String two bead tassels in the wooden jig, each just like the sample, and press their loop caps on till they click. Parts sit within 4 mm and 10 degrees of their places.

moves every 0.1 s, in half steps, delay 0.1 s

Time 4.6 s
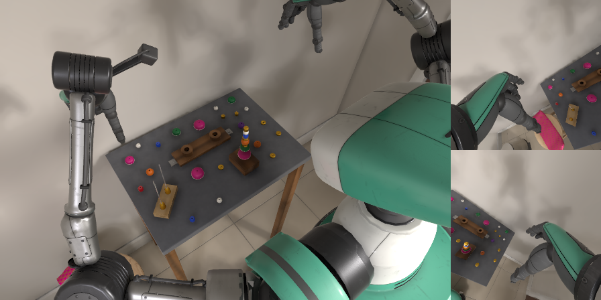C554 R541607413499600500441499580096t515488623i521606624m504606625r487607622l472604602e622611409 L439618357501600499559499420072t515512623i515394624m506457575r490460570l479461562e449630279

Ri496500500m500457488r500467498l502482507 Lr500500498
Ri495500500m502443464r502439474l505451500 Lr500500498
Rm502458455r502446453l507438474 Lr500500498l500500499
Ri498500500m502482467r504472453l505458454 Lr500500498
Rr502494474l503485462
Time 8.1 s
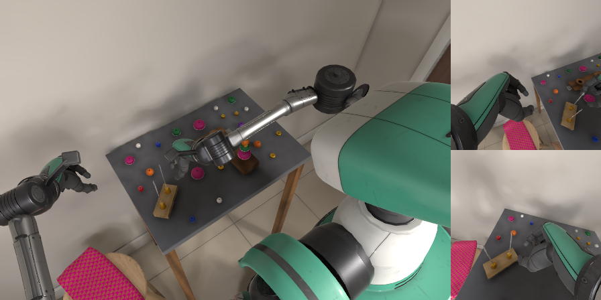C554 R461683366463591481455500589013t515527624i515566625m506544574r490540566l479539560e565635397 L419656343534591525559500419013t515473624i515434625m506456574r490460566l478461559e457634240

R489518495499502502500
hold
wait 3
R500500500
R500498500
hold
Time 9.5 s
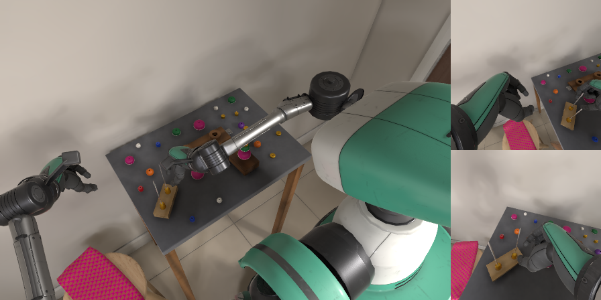C554 R458688365462591481456500590013t515527624i515566625m506544574r490540566l479539560e562639395 L420656343534591525559500419013t515473624i515434625m506456574r490460566l478461559e457634240

R487544490e489534486
R489538491t500503500i500497500e491542487
R492528494t500505500i500495500e494534489
R495518498t500505500i500495500
R496508498t500504500i501494500
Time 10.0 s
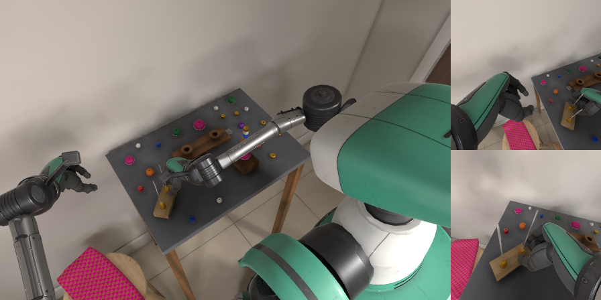C554 R455698363462591481456500590010t515529624i515564626m506543574r490540566l479539560e559646391 L419656343534591525559500419013t515473624i515434625m506456574r490460566l478461559e457635240

Rt500504500i501494500
Rt500499500i500498500
Rt500504498i500496498m500500499r500500499l500500499
Rt501508497i501493497m500500497r500500497l501500497
Ri501494498
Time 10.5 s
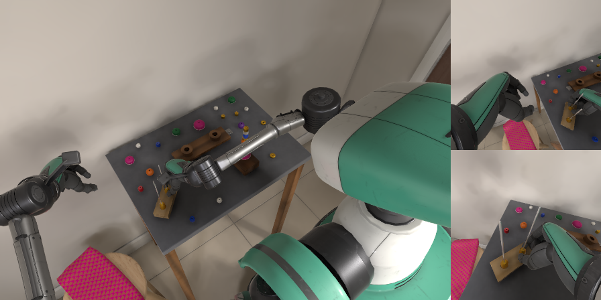C554 R455699363462591481456500590006t515531624i516559626m506544574r490540566l479539559e559647391 L420656343534591525559500419013t515473624i515434625m506456574r490460566l478461559e457634240

R501498498i501494498m500500497r500500497l501500497
R501488498m500500497r500500497
R500478500t500507499i501493498m500500497r500500497l500500498
R501466503500498500500m500500497r500500497l500500498
R502462505
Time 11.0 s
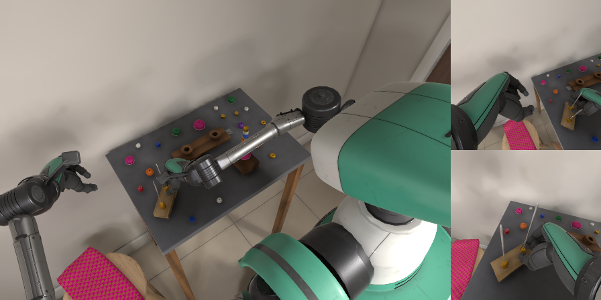C554 R455697363462591481456500590004t515532624i516559625m506544569r490540561l479539555e559645391 L419656343534591525559500419013t515473624i515434625m506456574r490460566l478461559e457634240

R506462516500494500500t501507498m500500497r500501498l500501498
R508470530500488500500
R514480551500480500500
R520486566500474500500m500500498r499501499l500501499
R525488580498470499500
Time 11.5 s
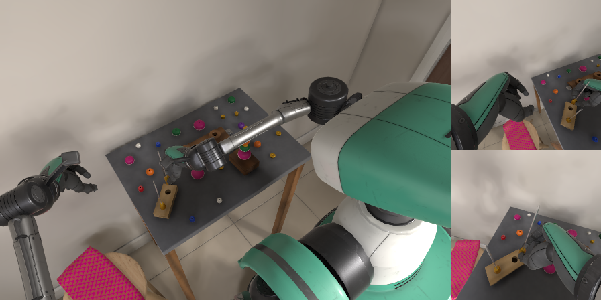C554 R456690369464591479449500586004t515532624i516559625m506544566r490541558l479540553e564642396 L419656343534591525559500419013t515473624i515434625m506456574r490460566l478461559e457634240

R526490587498466499500
R527492589500466500500
R525494584500466500500
R521498574500470500500
R518502561499476502500
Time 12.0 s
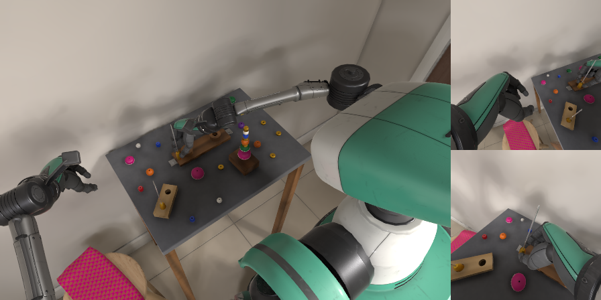C554 R463687392473591468424500565004t515532624i516559625m506544564r490541558l478541552e580641407 L420656343534591525559500419013t515473624i515434625m506456574r490460566l478461559e457634240

R514510546499482502500
R510516531500488500500
R505520518500494500500
R504518506
R502510501
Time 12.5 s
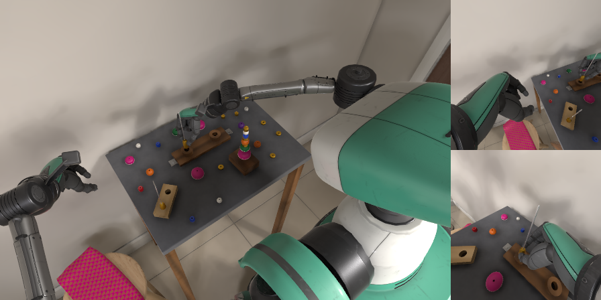C554 R465691401476591465417500556004t515532624i516559625m506544564r490541558l478541552e583644408 L420656343534591525559500419013t515473624i515434625m506456574r490460566l478461559e457634240

hold
hold
hold
R500502500
R500504500
R500508500
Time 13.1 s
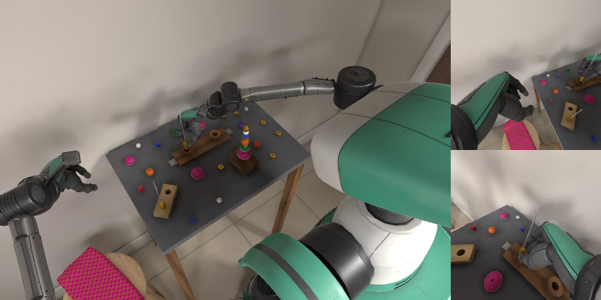C554 R465692401476591465417500556004t515532624i516559625m506544564r490541558l478541552e583644407 L420656343534591525559500419013t515473624i515434625m506456574r490460566l478461559e457634240

R501508498
R501510498
R500510500
R500512500
R501514498
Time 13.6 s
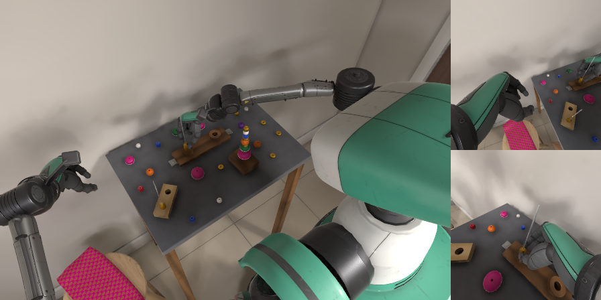C554 R465694401476591465417500556004t515532624i516559625m506544564r490541558l478541552e583645407 L420656343534591525559500419013t515473624i515434625m506456574r490460566l478461559e457634240

R503514499
R502512501500498500500t501505499i501495499r500501500
Rt500502500i500498500
R500502500t500499500i500501500r500499500
Rt500499500r500499500
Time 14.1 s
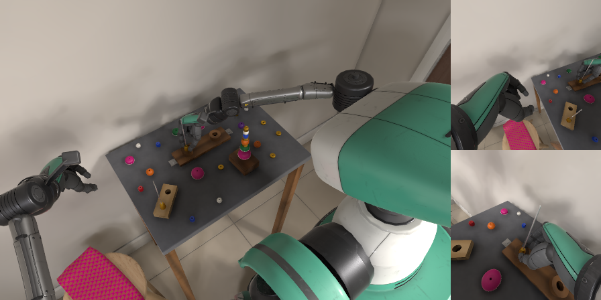C554 R465697401476591465417500555006t515532624i516560626m506544564r490542558l478541552e583646407 L420656343534591525559500419013t515473624i515434625m506456574r490460566l478461559e457634240

Rt500498499i500502499
Rt500498500i499502500
Rt500496500i499506500m500500502r500500501l500500501
Rm500501504r500499504l500500503
Rt500498500m500500504l500499503
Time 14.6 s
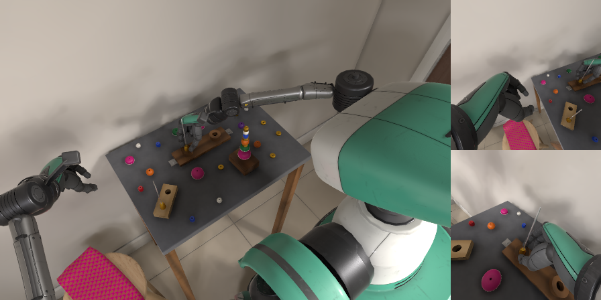C554 R465697401476591465417500555013t515527624i515565625m506544566r490541559l478541553e583646407 L420656343534591525559500419013t515473624i515434625m506456574r490460566l478461559e457634240

R502496501t500498500i500503500m500497505
R504488506t500492500i500507500m500498505r500500502l501498503
R508480517500502500500t500488500i500512500r500500502l501499503
R515478531500504500500r500500502l501499503
R520484549500506500500i500505500m500501502r500500502
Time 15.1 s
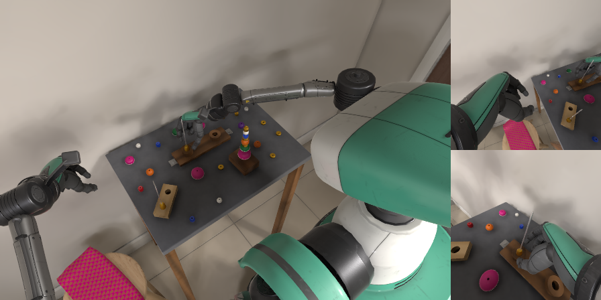C554 R466695403476591465417500556026t515518624i515576626m506542572r490540563l479539557e584645407 L419656343534591525559500419013t515473624i515434625m506456574r490460566l478461559e457634240

R526492569500510500500m500501502r500500502l500500502
R529498581500512500500r500500502
R531502587500514500500
R529504581500514500500
R525506571500512500500
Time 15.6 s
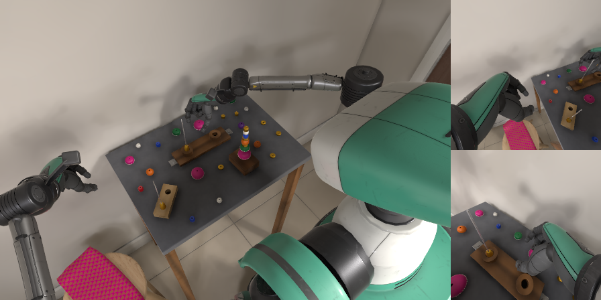C554 R473694425472591468424500565031t515515624i515579626m506543574r490540566l478539560e590645410 L420656343534591525559500419013t515473624i515434625m506456574r490460566l478461559e457634240

R518508557500510500500
R510514540
R504518524501504498500
R499520511
R497516501502502501500
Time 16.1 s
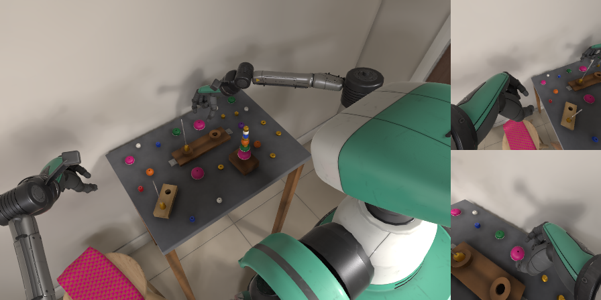C554 R475697434471591469427501569031t515515624i515579626m506543574r490540566l478539560e589647409 L420656343534591525559500419013t515473624i515434625m506456574r490460566l478461559e457634240

hold
hold
hold
R497508497
R494518495
R491524491
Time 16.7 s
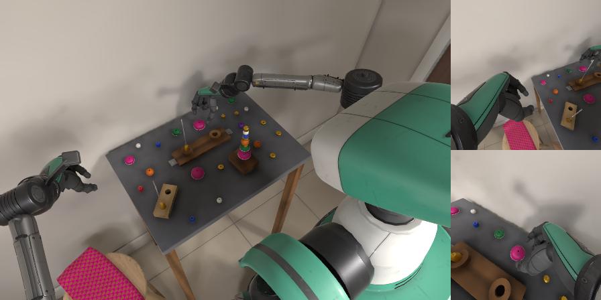C554 R475699434471591470428499569031t515515624i515579626m506543574r490540566l478539560e589647409 L420656343534591525559500419013t515473624i515434625m506456574r490460566l478461559e457634240

R491522491t500503500i500497500
R494520493t500505500i500495500
R497516497t500505500i500495500
R499508497t500504500i500494500
Rt500504500i500494500
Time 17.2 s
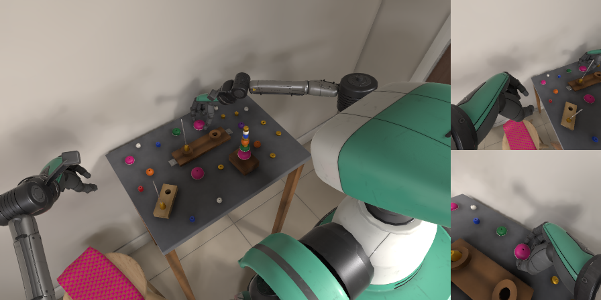C554 R473705432471591470428500569024t515519624i515574626m506543574r490540566l478539560e587650408 L420656343534591525559500419013t515473624i515434625m506456574r490460566l478461559e457634240

Ri500494500
Rt500499500i500498499
Rt500504499i500494498m500500499r500500499l500500499
Rt500506499m500500497r500500497l501500497
R500498500
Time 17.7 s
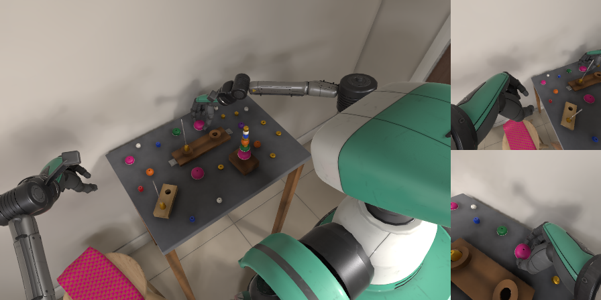C554 R473705432471591470428500569022t515520624i515570625m506543574r490540566l478539560e587650408 L420656343534591525559500419013t515473624i515434625m506456574r490460566l478461559e457634240

R500488500m500500497r500500497l501501497
R499474497i501497500m500500497r500500497
R497454488500498500500t500504500m500500497r500501498l500501498
R494436475498496499500
R486418458500494500500r500501499
